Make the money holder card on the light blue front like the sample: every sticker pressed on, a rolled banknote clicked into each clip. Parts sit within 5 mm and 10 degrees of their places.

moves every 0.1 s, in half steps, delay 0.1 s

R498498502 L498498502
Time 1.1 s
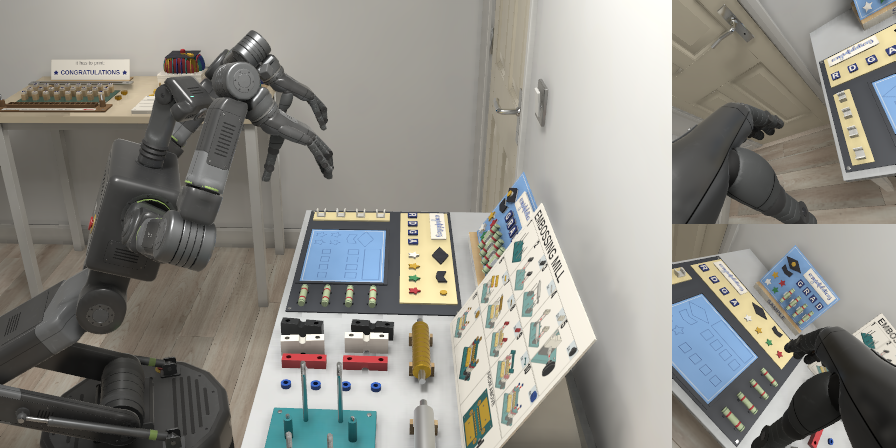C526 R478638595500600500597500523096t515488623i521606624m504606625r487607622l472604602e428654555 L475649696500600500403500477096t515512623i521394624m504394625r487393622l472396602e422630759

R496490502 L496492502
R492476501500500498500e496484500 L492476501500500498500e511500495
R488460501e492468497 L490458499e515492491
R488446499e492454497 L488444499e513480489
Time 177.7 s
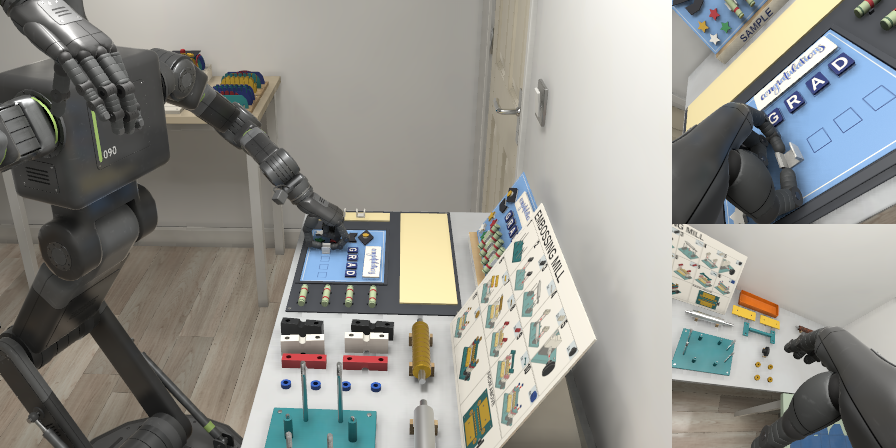C526 R427566467500600500589501455096t515488623i521606624m504606625r487607622l472604602e363582476 L491705638499600500401499513012t518472606i518436608m506455563r490458556l478458551e434653714

Lr500502506l500501504
Lm500500506r500501505l501503504
Lm500500506l501502505
L502494500r500500502l500500503
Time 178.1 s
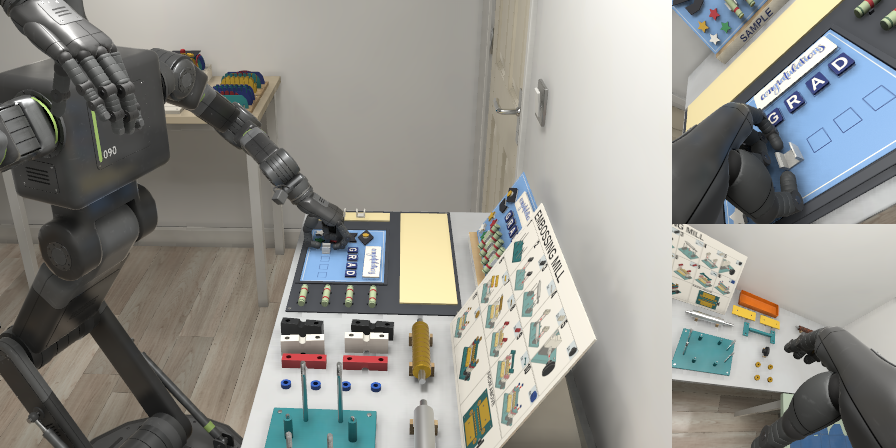C526 R427566467500600500589500455096t515488623i521606624m504606625r487607622l472604602e363582476 L491704638500600500401500513015t517474606i518432608m506456569r490460561l478460555e434653714

L502490500m500500504r500500502l500500503
L502486500r500500502
L500482500r500500502
L500478500r500500502l501500501e511486507
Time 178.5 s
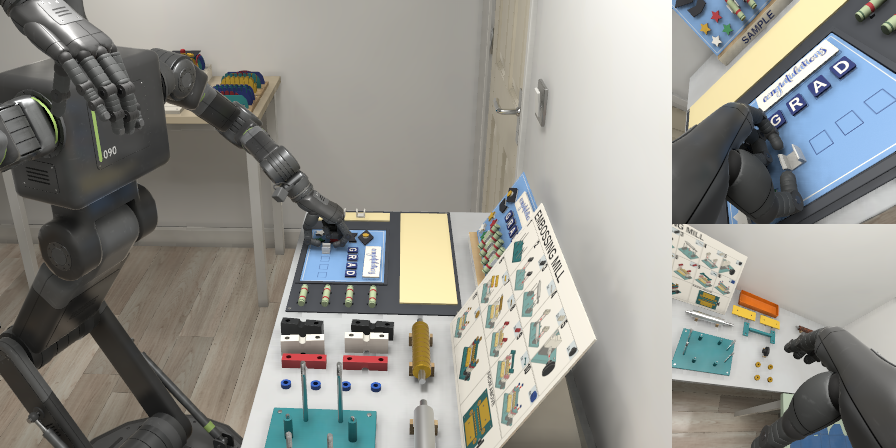C526 R427566467499600500589501455096t515488623i521606624m504606625r487607622l472604602e363582476 L491702638500600500401500513015t517474606i518432608m506456574r490460564l478461559e434652714

L500474502500502500500e513482507
L502474504500506500500
L505472507500512500500
L507470513500522500500
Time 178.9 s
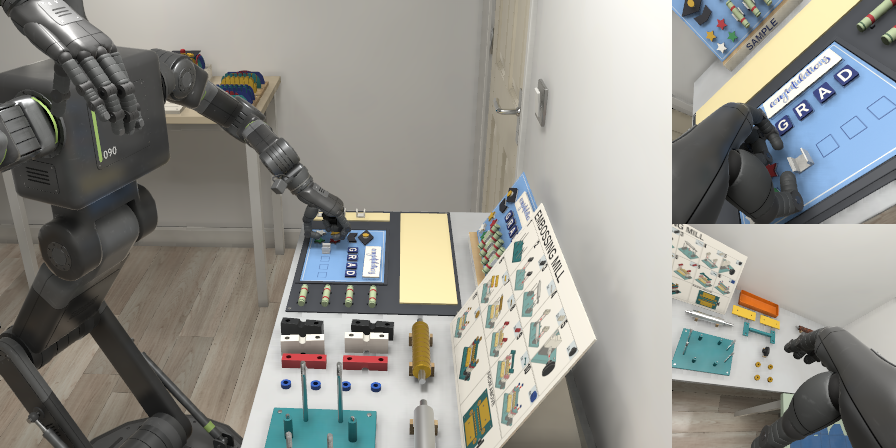C526 R427566467499600500589501455096t515488623i521606624m504606625r487607622l472604602e363582476 L491697638500600500401500517015t517474606i518432608m506456574r490460565l479461560e437648716

L510472519500530500500
L513480527500538500500
L519490532500542500500
L522496538500542502500
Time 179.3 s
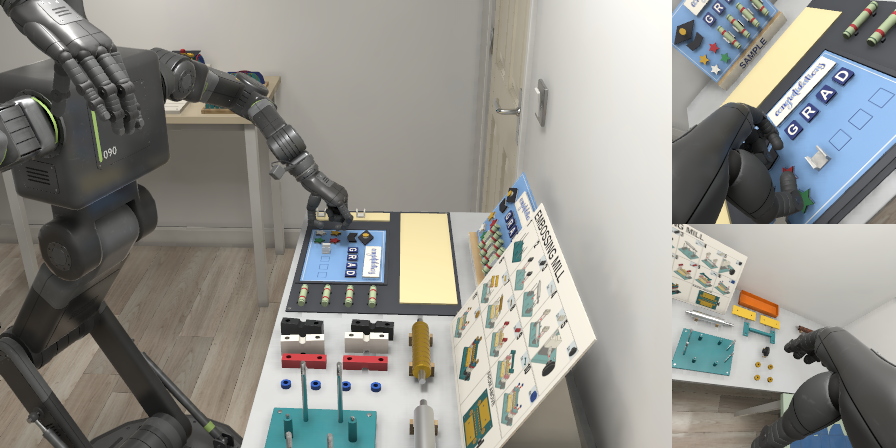C526 R427566468500600500589501455096t515488623i521606624m504606625r487607622l472604602e363582476 L493693642500600500407500536015t517474606i518432608m506456574r490460566l479461560e439636722

L526500543500542502500
L528500545498544500500
L527500547498544500500e561336474
L529498551500544500500
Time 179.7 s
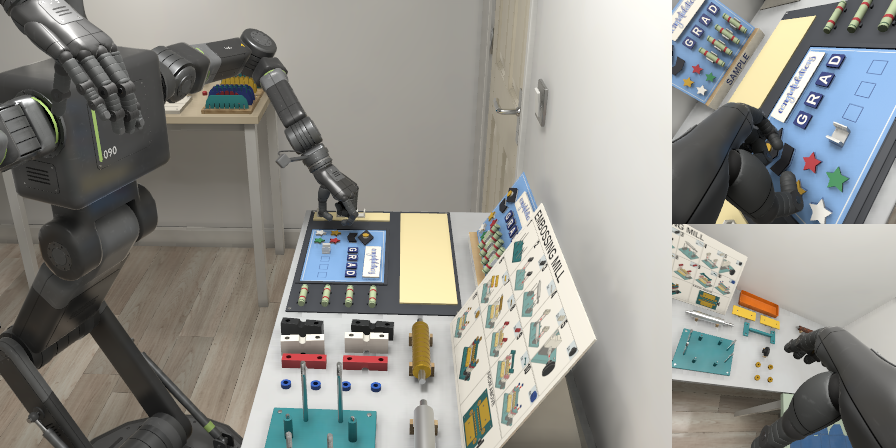C526 R427566468500600500589500455096t515488623i521606624m504606625r487607622l472604602e363582476 L498694652500600501424499565015t517474606i518432608m506456574r490460566l479461560e449601724

L531496553500542500500
L532496556500542500500
L533496554498542500500
L531498551498542500500
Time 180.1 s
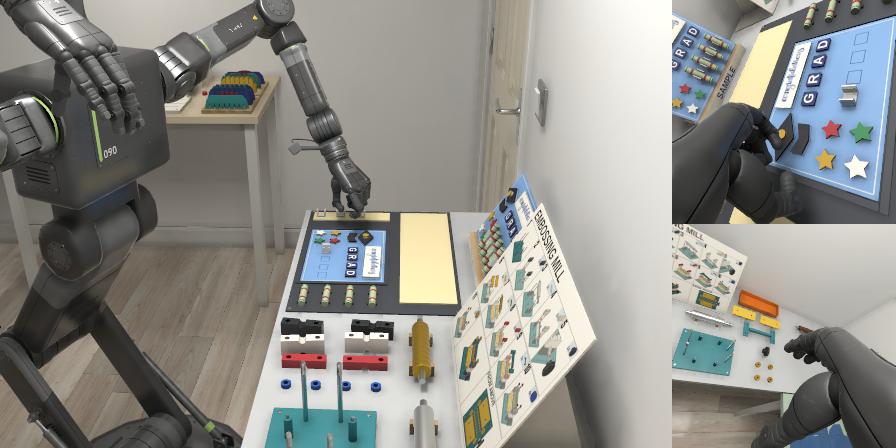C526 R428566468499600500589501455096t515488623i521606624m504606625r487607622l472604602e363582476 L505693663500600501445499584015t517474606i518432608m506456574r490460566l479461560e462579710

L527498549498544502500
L523498549500544502500
L521498546500544502500
L520504540500542500500
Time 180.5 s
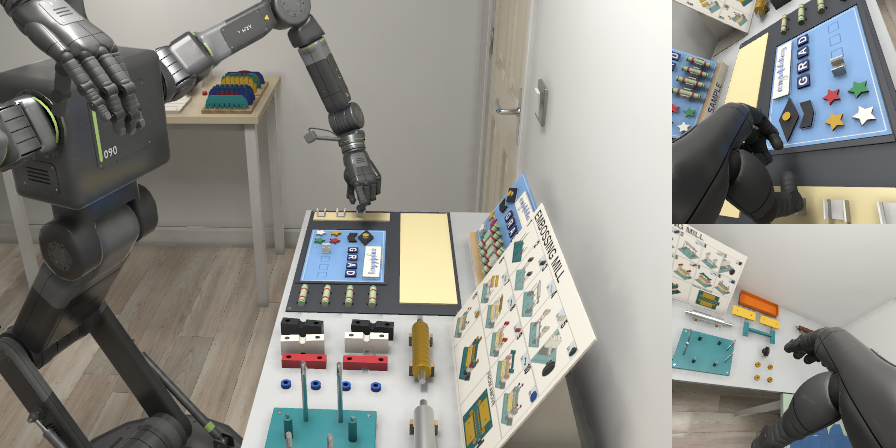C526 R428566467499600500589501455096t515488623i521606624m504606625r487607622l472604602e363582476 L509693672500600500469499595015t517474606i518432608m506456574r490460566l479461560e469577701

L519508534500542500500
L515512530500540500500
L514514524500538500500
L508514517500528500500
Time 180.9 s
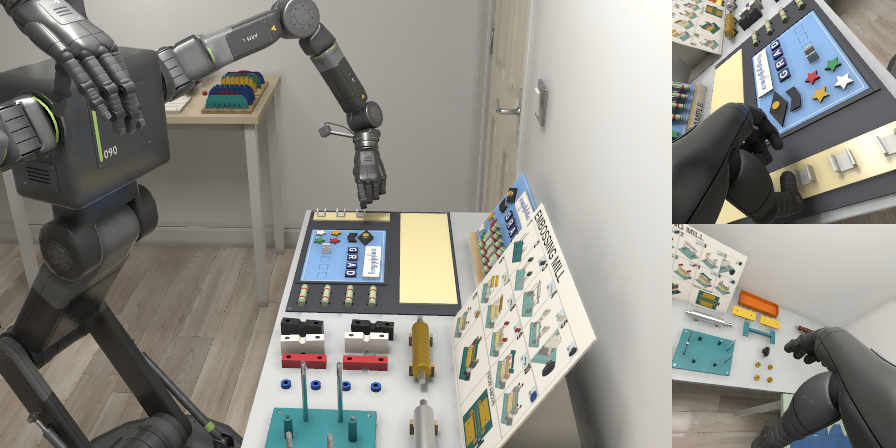C526 R428566468499600500589501455096t515488623i521606624m504606625r487607622l472604602e363582476 L513695679500600500496499600015t517474606i518432608m506456574r490460566l479461560e474582696

L505510511500518500500
L502504504500508500500
hold
hold
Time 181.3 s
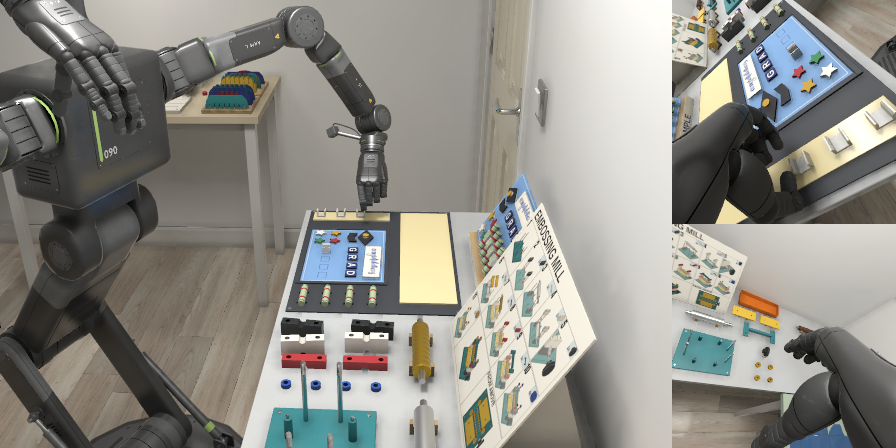C526 R428566468499600500589501455096t515488623i521606624m504606625r487607622l472604602e363582476 L514697680500600501508500600015t517474606i518432608m506456574r490460566l479461560e476587694

hold
hold
hold
L498498500
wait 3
L498506502
L498514502498500498500
L496520502498500500500e489528529
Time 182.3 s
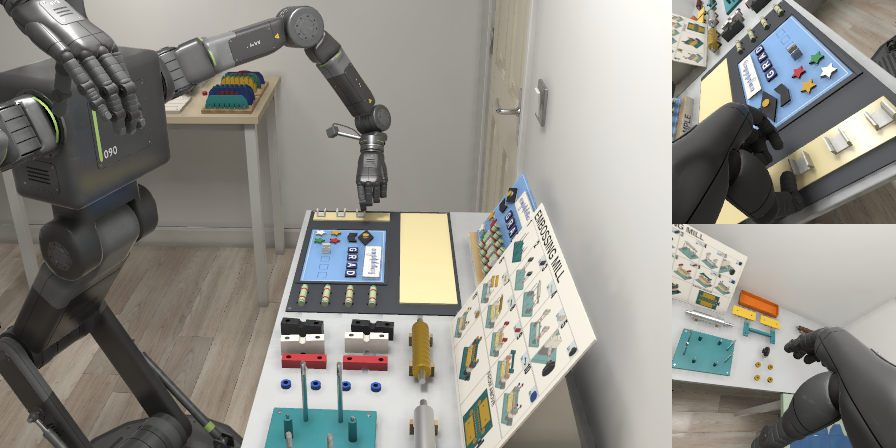C526 R428566468499600500589501455096t515488623i521606624m504606625r487607622l472604602e363582476 L514698680500600501508500600015t517474606i518432608m506456574r490460566l479461560e476588694

L500514500e473528549
L502506502500500498500e478522542
Le488506519
hold
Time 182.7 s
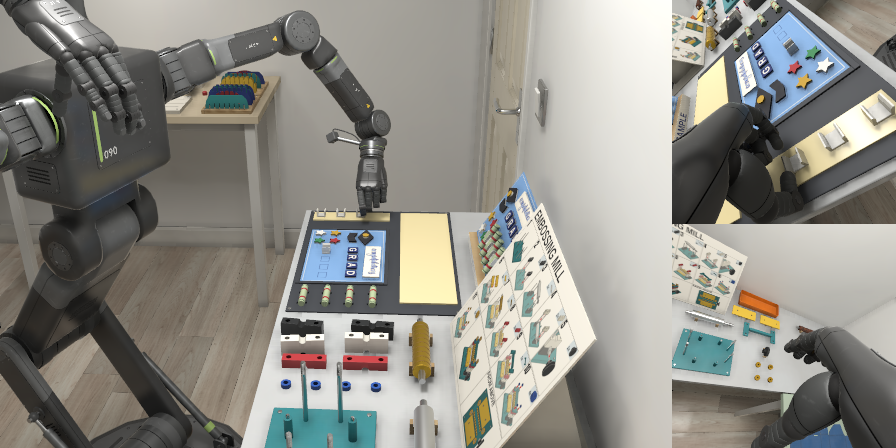C526 R428566468499600500589501455096t515488623i521606624m504606625r487607622l472604602e363582476 L514701681500600500508500600015t517474606i518432608m506456574r490460566l479461560e473593701

hold
hold
R498502500 L498496500
R498510500e504512498 Le498500502
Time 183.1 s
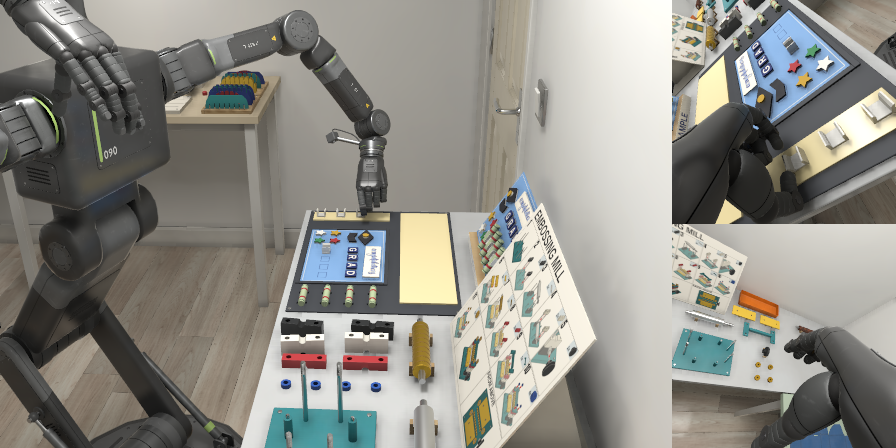C526 R428566468499600500589501455096t515488623i521606624m504606625r487607622l472604602e363582476 L514701681501600500508500600015t517474606i518432608m506456574r490460566l479461560e473592701

R498520500e506524499 Le496504504
R500526498e508530499 Le493506505
R498524498e506526499 L498498500e494506503
R498514500e502516498 L500498500e498504502
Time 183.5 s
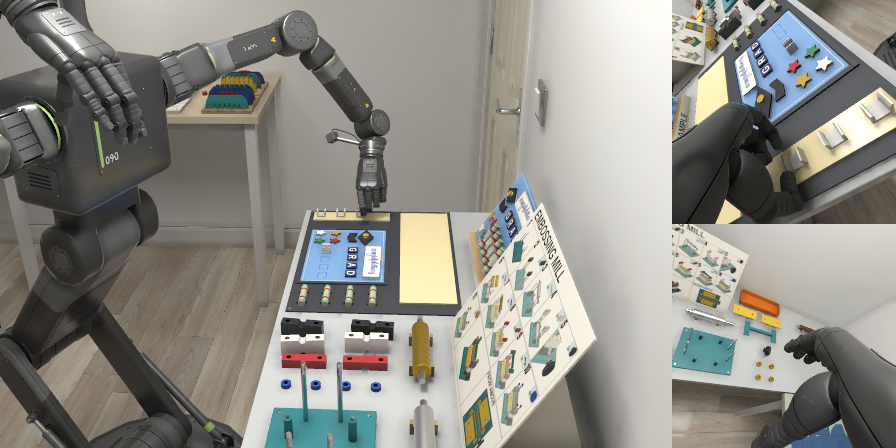C526 R428570468499600500589501455096t515488623i521606624m504606625r487607622l472604602e363586476 L514701681501600500508500600015t517474606i518432608m506456574r490460566l479461560e472593702

R496504502 Le500502500
hold
R498500500
hold
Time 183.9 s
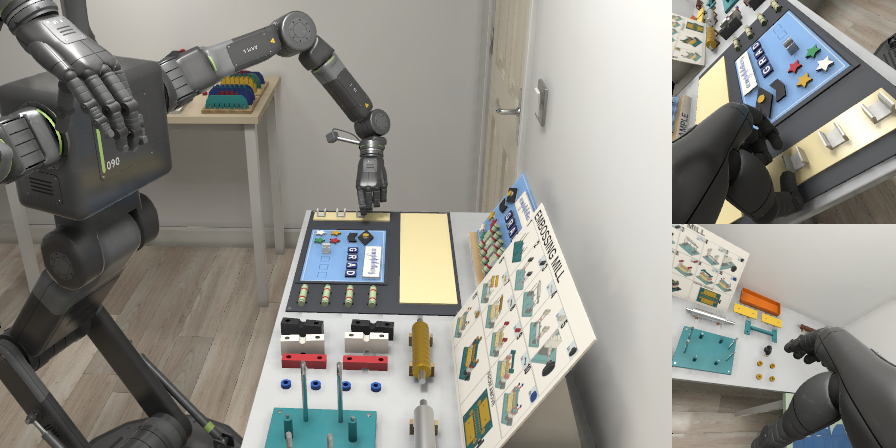C526 R428572468499600500589500455096t515488623i521606624m504606625r487607622l472604602e364588476 L514701681501600500508500600015t517474606i518432608m506456574r490460566l479461560e472593702

hold
L498502498500500502500
L498508498
L498510498
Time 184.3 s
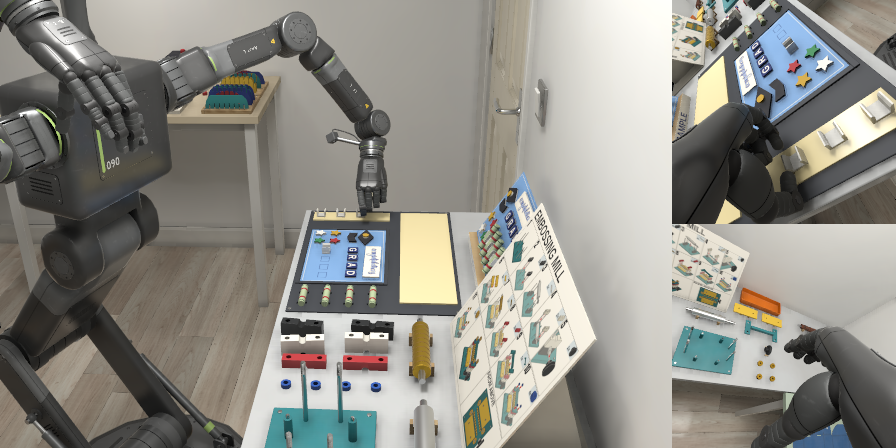C526 R428572468499600500589501455096t515488623i521606624m504606625r487607622l472604602e364588476 L514701681500600500508500600015t517474606i518432608m506456574r490460566l479461560e472594702

L500510498
L500508500
hold
L498502500
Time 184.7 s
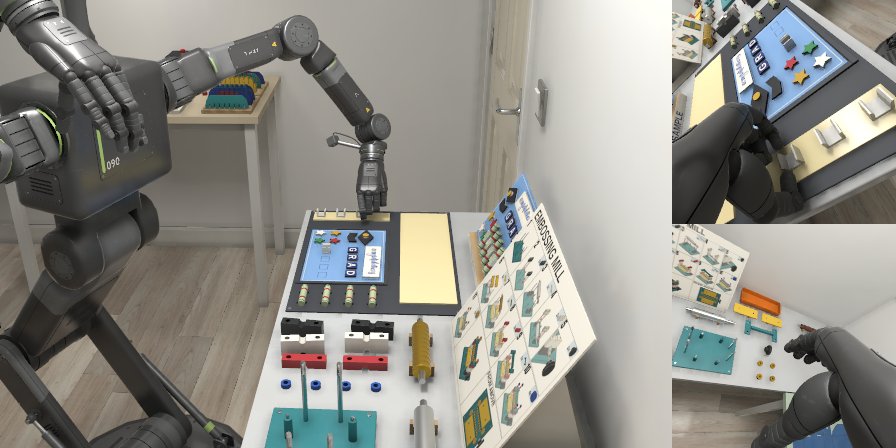C526 R428572468499600500589501455096t515488623i521606624m504606625r487607622l472604602e364588476 L514703681500600500508500600015t517474606i518432608m506456574r490460566l479461560e473595702

L498500500
Lt500495500i500505500
hold
Li500505500
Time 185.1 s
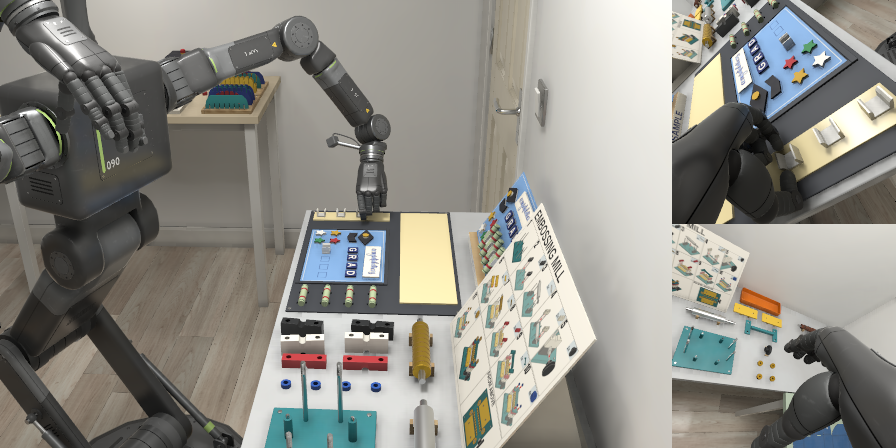C526 R428572468499600500589501455096t515488623i521606624m504606625r487607622l472604602e364588476 L514704681500600500508500600012t517472606i518434608m506456574r490460566l479461560e473596702

Li500505500
Lt500503500i501505500
Lt500504500i501505500
Lt500500499i500501499
